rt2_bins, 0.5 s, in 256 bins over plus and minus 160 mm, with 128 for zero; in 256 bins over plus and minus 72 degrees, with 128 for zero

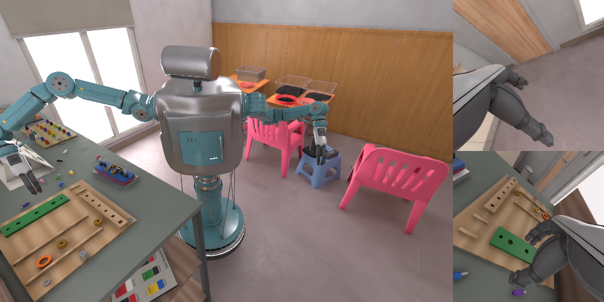R 351 -637 93, 0 1 -100, 74 67 1, 69, tips 15 5 125, 23 89 126, 7 89 126. L 145 540 49, 0 0 -100, -100 0 0, 96, tips 15 12 123, 21 -106 124, 4 -106 125. Base. Camera 1018 97 676, -83 1 -56, 3 100 -1

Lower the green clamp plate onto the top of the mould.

0 175 145 104 127 129 147 69 128 128 128 128 128 128 128 128 128 128 128 128 128 128 128 0 128 128 128 128 128 128 128 128 128 128 128 128
